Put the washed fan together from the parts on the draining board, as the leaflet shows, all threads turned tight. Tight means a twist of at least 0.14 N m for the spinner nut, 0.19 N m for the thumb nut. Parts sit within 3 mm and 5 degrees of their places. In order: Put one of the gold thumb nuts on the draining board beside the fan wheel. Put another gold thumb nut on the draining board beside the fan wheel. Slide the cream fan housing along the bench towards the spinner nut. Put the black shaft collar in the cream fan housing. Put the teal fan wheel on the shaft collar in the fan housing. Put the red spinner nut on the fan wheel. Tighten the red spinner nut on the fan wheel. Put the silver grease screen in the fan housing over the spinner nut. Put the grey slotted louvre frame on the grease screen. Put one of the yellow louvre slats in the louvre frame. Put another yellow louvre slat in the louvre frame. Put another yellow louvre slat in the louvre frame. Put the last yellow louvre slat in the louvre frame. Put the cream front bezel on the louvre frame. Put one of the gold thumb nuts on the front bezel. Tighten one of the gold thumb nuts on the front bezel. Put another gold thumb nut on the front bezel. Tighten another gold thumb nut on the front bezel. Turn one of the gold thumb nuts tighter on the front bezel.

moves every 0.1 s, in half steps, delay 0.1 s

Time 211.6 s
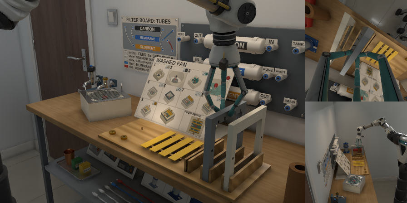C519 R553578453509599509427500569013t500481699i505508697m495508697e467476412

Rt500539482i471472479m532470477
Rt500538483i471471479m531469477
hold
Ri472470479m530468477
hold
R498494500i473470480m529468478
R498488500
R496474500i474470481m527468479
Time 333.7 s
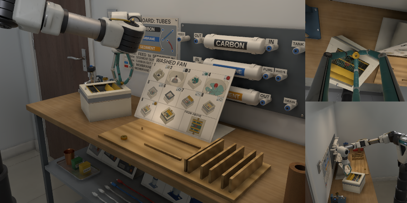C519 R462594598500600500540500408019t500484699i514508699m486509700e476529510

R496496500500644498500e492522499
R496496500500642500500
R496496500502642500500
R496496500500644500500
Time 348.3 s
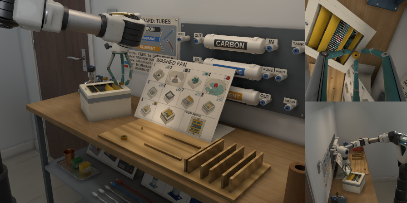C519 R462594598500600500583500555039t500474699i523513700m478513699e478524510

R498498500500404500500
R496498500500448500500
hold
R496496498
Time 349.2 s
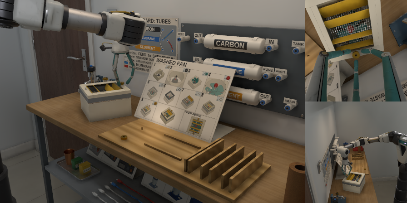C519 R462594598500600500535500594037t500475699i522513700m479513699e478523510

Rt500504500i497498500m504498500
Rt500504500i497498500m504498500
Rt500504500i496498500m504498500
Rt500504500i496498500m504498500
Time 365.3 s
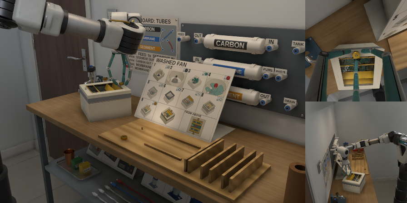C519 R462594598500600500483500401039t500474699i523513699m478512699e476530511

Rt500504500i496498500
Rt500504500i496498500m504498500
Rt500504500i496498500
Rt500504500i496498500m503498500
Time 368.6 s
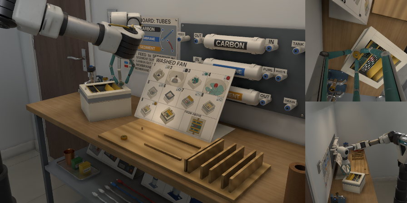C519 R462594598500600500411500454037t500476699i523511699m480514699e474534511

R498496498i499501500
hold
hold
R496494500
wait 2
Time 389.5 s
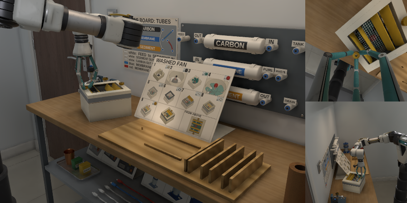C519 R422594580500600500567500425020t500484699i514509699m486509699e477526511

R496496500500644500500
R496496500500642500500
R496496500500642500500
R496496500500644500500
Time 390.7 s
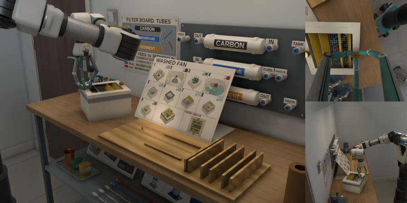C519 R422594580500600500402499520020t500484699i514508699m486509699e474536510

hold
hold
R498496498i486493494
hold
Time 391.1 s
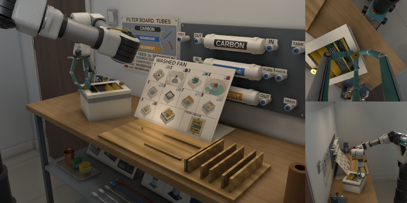C519 R422594580499600500413499550020t500483699i514507699m486508699e473538510

Rt500508497i490495496m508493496
Rt500503499i497498499m503498499
Rt500499500i501500500m500501500
Rt500498500i502500500m499500500
Rt500498500i502500500m499500500
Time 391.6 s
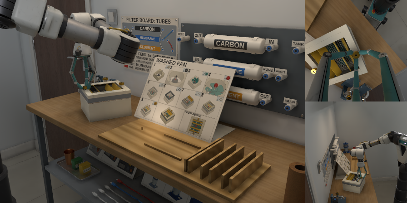C519 R422594580499600500413499550022t500483699i515509699m485509699e473538510

Rt500498500i502500500m498501500
Rt500495500i505503500m495502500
Rt500494500i506504500m494503500
Rt500495500
Ri502502500
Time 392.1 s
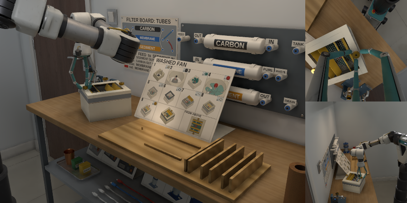C519 R422593580499600500413499550034t500476699i521511700m480511699e473538510

hold
R496498500500496500500
R496500500500482500500
R496500500500444498500
R498498500500404498500
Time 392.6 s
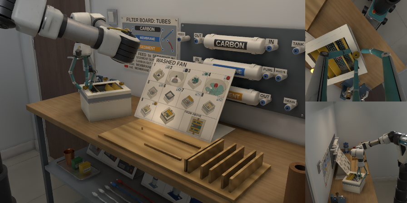C519 R422594580499600500412499547039t500474699i523513700m478513699e473538510

R498498498500376498500
R498498498500364500500
R496498498500360500500
R498498500500358500500
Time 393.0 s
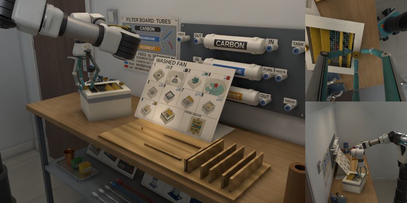C519 R422594580500600500401500487039t500474699i523513700m478513699e474535510

R496498500500358500500
R496498500500358500500
R496498498500358500500
R498498498500358500500
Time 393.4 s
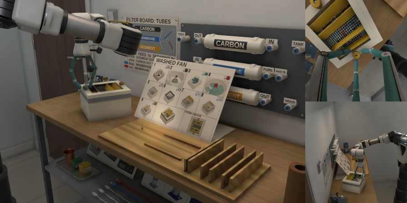C519 R422594580500600500442500418039t500474699i523513700m478513699e476531511

R498496500500358500500
R498498500500358500500
R498496500502358500500
R496498498502358500500
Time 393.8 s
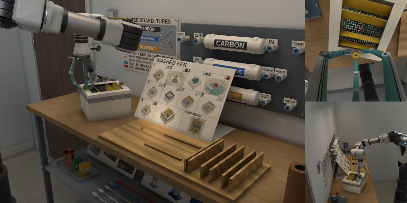C519 R422594580500600500521500402039t500474699i523513700m478513699e476528511

R496496498502358500500
R496498498500358500500
R498498500500358500500
R498498500500358500500
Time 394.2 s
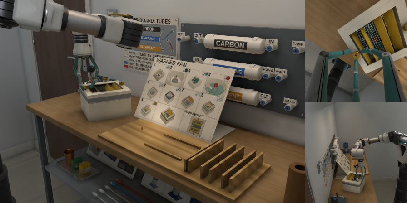C519 R422594580500600500586500449039t500474699i523513700m478513699e477525511

R498498500500358500500e506478499
R496498498500358500500
R496498498500358500500
R498498500500358500500
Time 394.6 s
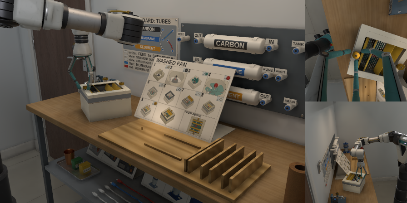C519 R422594580500600500598500518039t500474699i523513700m478513699e478522512

R498498500500358500500
R498496500500358500500
R496496500500358500500
R496498498500364500500
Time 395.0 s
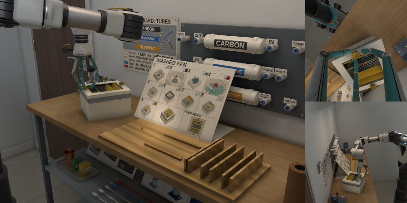C519 R422594580500600500544500590039t500474699i523513700m478513699e478520512

R496498498500404500500
R498498498500448500500
hold
hold
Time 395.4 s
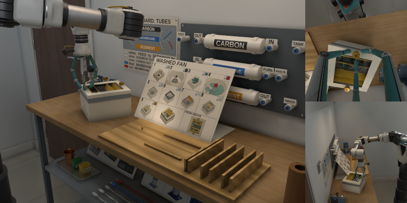C519 R422594580500600500485500599039t500474699i523513700m478513699e478519512

hold
hold
Rt500505500i496497500m504498500
hold
R496498500t500505500i496498500m504498500
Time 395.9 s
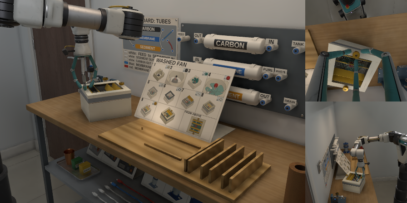C519 R422594580500600500483500599034t500477699i521512700m480512699e478519512

Rt500505500i495498500m504498500
Rt500505500i495498500m504498500
Rt500505500i496498500m504498500
Rt500500499i496497500m500499500
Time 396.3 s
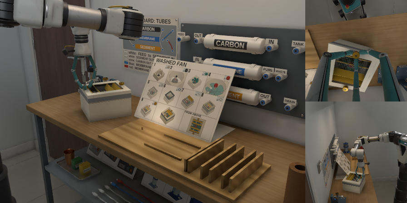C519 R422594580500600500483500599023t500483700i515509700m484509700e478519512

Rt500503499i497498499m503498499
Rt500507498i492495497m508495497
Rt500509498i491495496m511494496
R498498500500524500500
R498498500500568500500
R496498500500610500500i491495497
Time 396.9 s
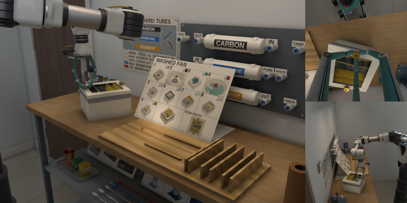C519 R422594580500600500490500599020t500483699i514508699m485509699e478519512

R496496500500632500500m509494497
R496496500500640500500
R496498500500642500500
R496498500500644498500t500509497i489495496m509493496
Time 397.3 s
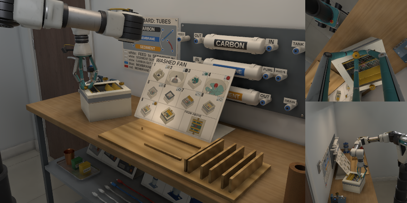C519 R422594580499600500560501580020t500483699i514508699m486509699e478521512

R496496500500644498500t500510497i488494496m511492496
R496496500500644500500i487493495m512491495e503508492
R498496500500644500500t500511497i486492495m513491495
R498496500500644500500
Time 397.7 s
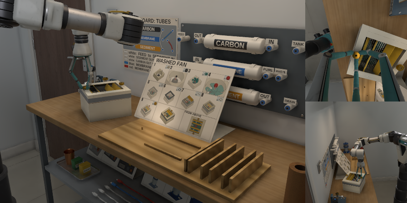C519 R422594580500600500600500510020t500484699i514508699m485509699e477523512

R496496500500644500500
R496498500500644500500
R496496498500644500500
R498496498500644498500
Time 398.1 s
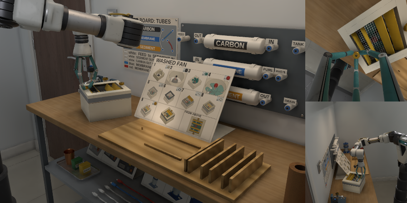C519 R422594580499600500574501433020t500484699i514509699m485509699e477525511

R496496500500644498500
R496496500498644500500
R496496500500642500500
R498498498500642500500
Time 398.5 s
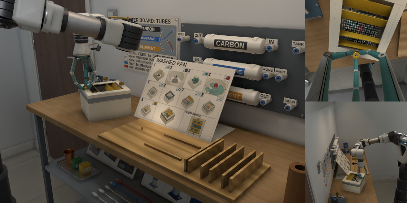C519 R422594580500600500500500400020t500484699i514508699m485509699e476528511

R496496498500644500500t500508497i488493495m511492496
R496496498500644500500t500509497i486492495m513492496
R496496500500644500500t500510497i485492494m513491495
R496496500500644500500
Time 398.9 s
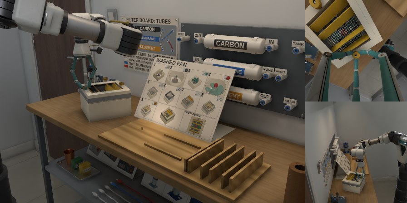C519 R422594580500600500434500425020t500484699i514508699m486509699e476531510

R496496500498644500500
R496496500498644500500e496516496
R498496500500644500500t500509497i487494495m510493496
R498496500500618500500t500510497i486494495m512492496
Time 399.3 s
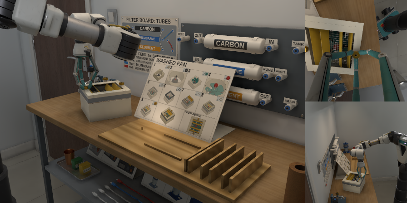C519 R422594580500600500400500509020t500484699i514508699m486508699e474535510

R496496498500574500500t500509497i487494495m510493496
R496496500500534500500t500508498i488495496m509494497
R496496500t500507498i489495496m508494497
hold
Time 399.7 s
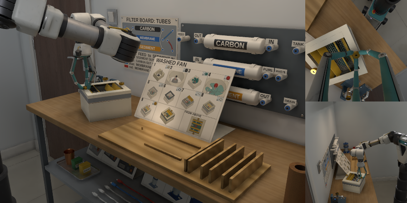C519 R422594580500600500413500550020t500483699i514508699m486508699e474537510

hold
Rt500506498i492497497m506496497
Rt500502499i497499499m502499499
Rt500499500i501500500m499500500
Rt500499500i501501500m499500500
Rt500498500i501501500m498501500
Rt500498500i502501500
Rt500495500i505503500m495503500
Rt500494500i506504500m495503500
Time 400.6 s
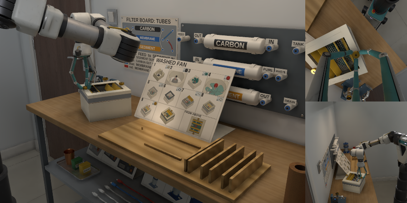C519 R422594580500600500413500550026t500480699i516509700m483510699e474537510

hold
hold
Rm499501500
R498500498500494500500
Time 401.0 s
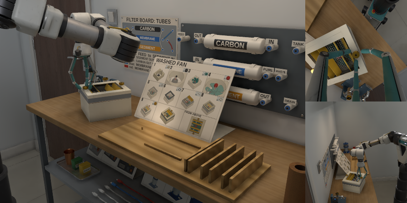C519 R422594580500600500413500550038t500474699i522513700m478512699e474537510

R498500498500482500500
R498500498500444500500
R496498500500404500500
R496498500500376500500
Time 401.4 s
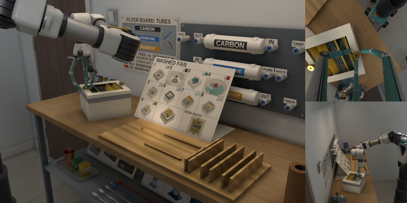C519 R422594580499600500406500533039t500474699i522513700m478513699e474537510

R496498500500364498500
R498496500502360498500
R498498498500358500500
R498496498500358500500
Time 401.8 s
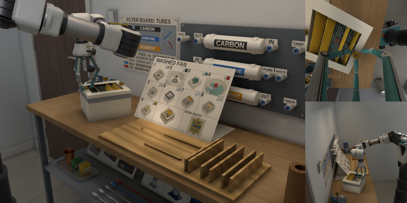C519 R422594580500600500406500467039t500474699i522513700m478513699e475533511

R498498498500358500500
R498498500500358500500
R496498500500358500500
R496498500500358500500
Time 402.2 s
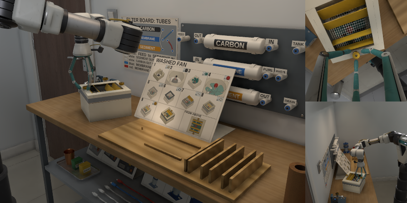C519 R422594580500600500470500405039t500474699i522513700m478513699e476530511

R496496500502358500500
R498498498502358500500
R498498498500358500500
R498498498500358500500
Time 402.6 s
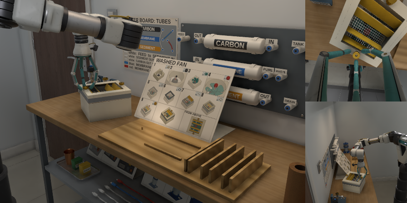C519 R422594580500600500549500413039t500474699i522513700m478513699e477527511

R496498500500358500500
R496498500500358500500
R498498500500358500500
R498496500500358500500
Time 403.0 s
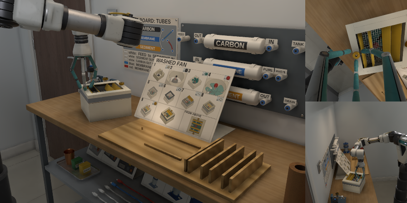C519 R422594580500600500597500477039t500474699i522513700m478513699e477524511

R498498498500358500500
R496498498500358500500
R496498500500358500500
R496498500500358500500
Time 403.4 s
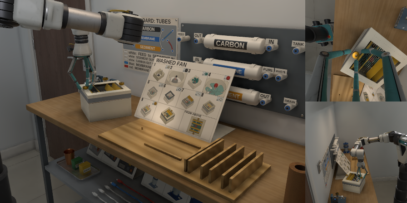C519 R422594580500600500583500556039t500474699i522513700m478513699e478522512

R498498500500358500500
R498496498500358500500e506480497
R498496498500364500500
R496496500500402500500
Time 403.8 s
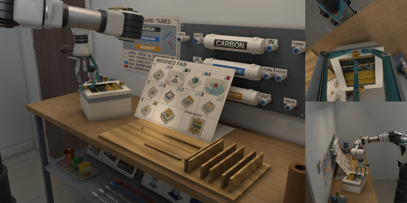C519 R422594580500600500515500599039t500474699i522513700m478513699e478520512

R496498500
hold
hold
hold
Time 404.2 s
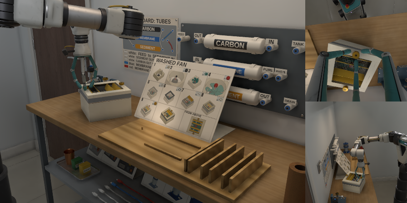C519 R422594580500600500483500598039t500474699i522513700m478513699e478518512

hold
Rt500505500i496497500m504497500
hold
Rt500505500i496497500m504497500
Rt500505500i495498500m504498500
Rt500505500i495498500m504498500
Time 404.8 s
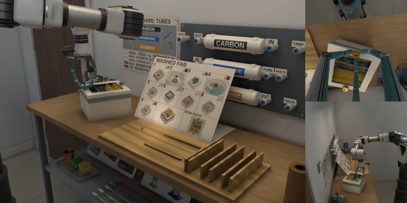C519 R422594580500600500483500599029t500479699i518510700m481510699e478518512

Rt500505500i495498500m504498500
Rt500499500i496497500m505498500
Rt500503499i497498499m504498499
Rt500508497i492495496m508495496
Rt500513496i487493495m513493495
R498498498500524500500t500513496i486492495m514492495
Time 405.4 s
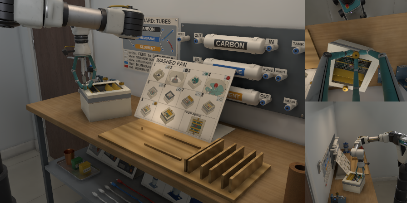C519 R422594580500600500483500599021t500482700i514508700m485508700e478518512

R496496500500568500500
R496496500500610500500i486492494
R496498500500632500500
R496498500500640500500
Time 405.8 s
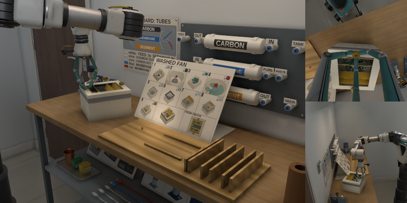C519 R422594580500600500513500599020t500484699i514508699m486508699e478519512

R496496500500642500500
R496496500500644500500
R498496500500644500500
R498496500500644500500
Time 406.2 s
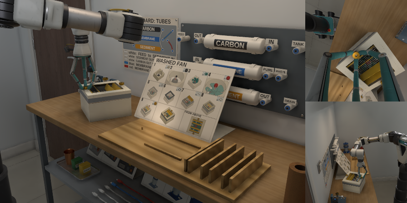C519 R422594580499600500581501558020t500484699i514508699m486508699e478521512

R496498500500644498500
R496496500500644498500
R496496500500644500500
R498496500500644500500
